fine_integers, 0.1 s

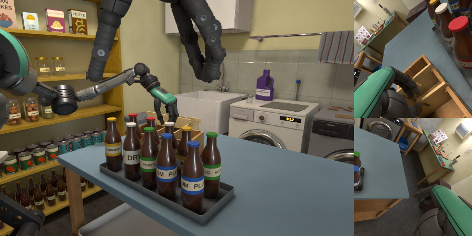R 399 -300 356, 0 0 -100, 100 0 0, 96, tips 15 -12 123, 21 106 124, 4 106 125, -13 107 122, -28 104 102. L 543 308 127, 6 3 -100, -73 68 -2, 17, tips 15 -31 124, 23 -63 125, 6 -63 125, -10 -40 66, -22 -39 59. Base. Camera 359 -559 368, 25 94 -25, 97 -25 1
39943,-29994,35566,-22219,-22195,2,9600,1496,-1204,12306,2111,10565,12424,396,10632,12533,-1254,10668,12163,-2814,10436,10223,54315,30793,12672,-12261,28197,109,1663,1484,-3106,12402,2337,-6257,12529,643,-6282,12533,-961,-4000,6560,-2166,-3927,5881,0,0,0

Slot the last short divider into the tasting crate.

39943,-29964,35559,-22219,-22197,0,9600,1492,-1200,12307,2112,10562,12425,393,10631,12533,-1256,10666,12164,-2815,10434,10224,54330,30791,13539,-12254,28207,102,1621,1486,-3059,12411,2335,-6264,12528,639,-6245,12538,-969,-4004,6506,-2163,-3926,5877,14,8,0
